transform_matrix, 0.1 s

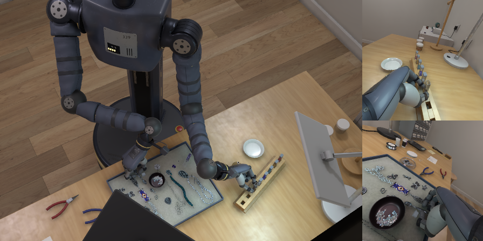R 448 148 3, 15 12 -98, 80 -60 5, 2, tips 18 34 106, 18 60 108, 6 43 74, -10 40 66, -21 39 60. L 393 588 43, 31 67 -68, 91 -41 2, 2, tips 16 -34 124, 16 -58 126, 6 -45 63, -10 -43 56, -22 -42 51. Camera 1058 429 1495, -51 -10 -85, -26 97 4
right matrix: 0.581 0.799 0.155 0.448 0.791 -0.599 0.124 0.148 0.192 0.051 -0.980 0.003; gripper: 0.002; thumb: 0.018 0.034 0.106; index: 0.018 0.060 0.108; middle: 0.006 0.043 0.074; ring: -0.010 0.040 0.066; little: -0.021 0.039 0.060
left matrix: 0.263 0.914 0.310 0.393 0.623 -0.406 0.668 0.588 0.736 0.017 -0.676 0.043; gripper: 0.002; thumb: 0.016 -0.034 0.124; index: 0.016 -0.058 0.126; middle: 0.006 -0.045 0.063; ring: -0.010 -0.043 0.056; little: -0.022 -0.042 0.051

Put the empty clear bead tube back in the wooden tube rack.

right matrix: 0.581 0.799 0.155 0.449 0.791 -0.599 0.124 0.148 0.191 0.050 -0.980 0.003; middle: 0.006 0.044 0.074; ring: -0.010 0.041 0.065; little: -0.021 0.039 0.059
left matrix: 0.263 0.913 0.310 0.394 0.625 -0.407 0.667 0.587 0.735 0.018 -0.678 0.042; gripper: 0.004; thumb: 0.016 -0.033 0.124; index: 0.016 -0.060 0.126; ring: -0.011 -0.042 0.056; little: -0.021 -0.042 0.051
